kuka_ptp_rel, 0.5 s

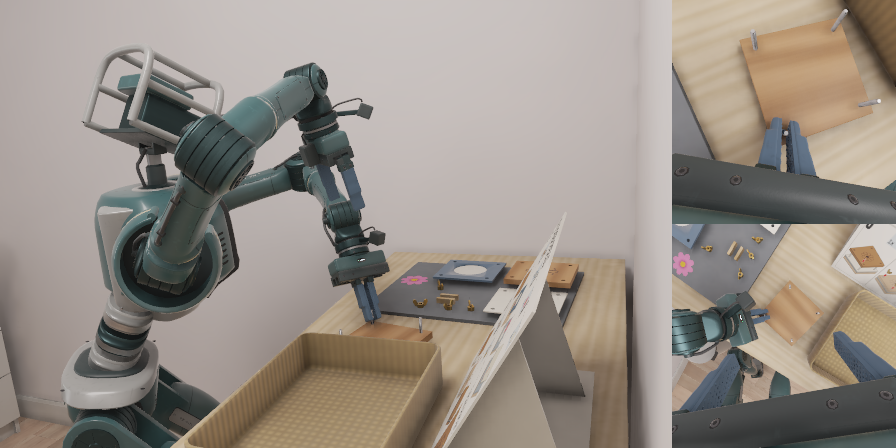R joints 153 49 -112 112 -54 93 48, 365 -199 288, 25 4 -97, 17 -98 1, 110. L joints 101 9 -103 99 -87 49 15, 412 -131 35, 11 -47 -87, -97 -25 1, 7. Torso joints 246. Base. Camera 165 -1274 493, 16 96 -22, 98 -18 -9

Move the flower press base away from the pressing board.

L: PTP_REL {A1 0.69, A2 0.17, A3 0.78, A4 0.10, A5 0.87, A6 0.80, A7 -0.22}
L: GRIP(0.2)
